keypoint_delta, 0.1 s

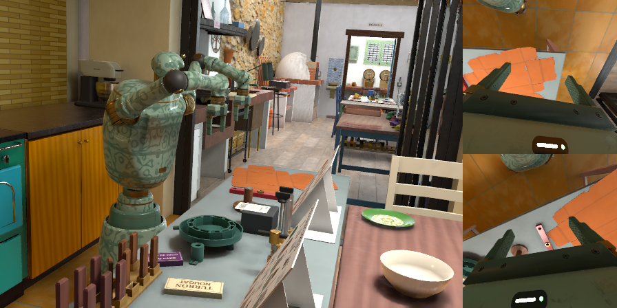R -47 334 2029, 0 100 0, 46 0 89, 110. L 73 320 2426, 0 100 0, 46 0 89, 110. Base. Camera 1372, 1 21 98, 100 -7 0

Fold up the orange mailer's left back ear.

R500500500 L500500500 B521503527
